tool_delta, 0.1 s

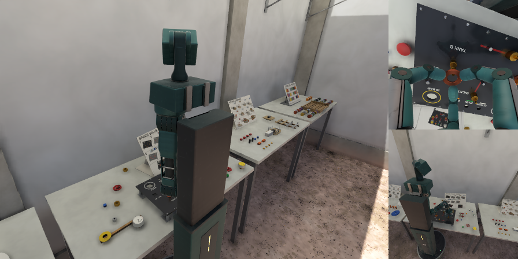R 34 775 1053, 0 100 0, -85 0 -52, 29, tips 0 -24 136, 19 11 136, -20 11 136. Base. Camera 899, 2 42 91, 100 -4 0

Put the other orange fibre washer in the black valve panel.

R500500501500500500485t500502499i497496497m502497499 B500500500
